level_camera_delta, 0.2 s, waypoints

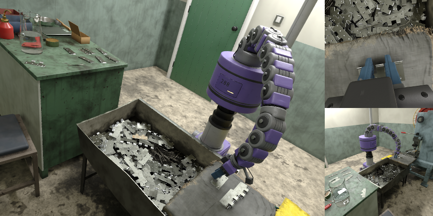R 434 702 712, -28 93 26, 66 -1 75, 26. Base. Camera 1344, 13 50 86, 97 -24 0

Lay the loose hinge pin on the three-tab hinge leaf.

R463454519499488498500 B500501500
